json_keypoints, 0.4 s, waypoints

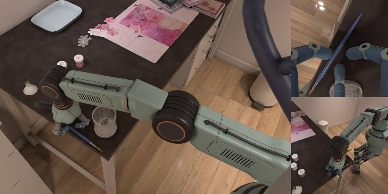R 378 590 875, 0 0 -100, 66 -75 0, 26, tips 0 -21 133, 18 11 133, -18 11 133. Camera -98 486 1685, 56 -19 -81, -22 -97 8
{"arm": {"points": [377.2, 590.2, 994.8, 362.3, 607.3, 874.8, 392.7, 572.8, 874.9], "thumb": [0.0, -21.3, 132.6], "index": [17.9, 10.7, 132.8], "middle": [-17.9, 10.7, 132.8]}}

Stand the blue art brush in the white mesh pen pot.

{"arm": {"points": [372.6, 585.8, 991.6, 358.2, 602.4, 871.4, 389.5, 567.9, 871.9], "thumb": [0.0, -20.4, 133.0], "index": [18.0, 10.8, 132.8], "middle": [-18.5, 11.3, 132.4]}}
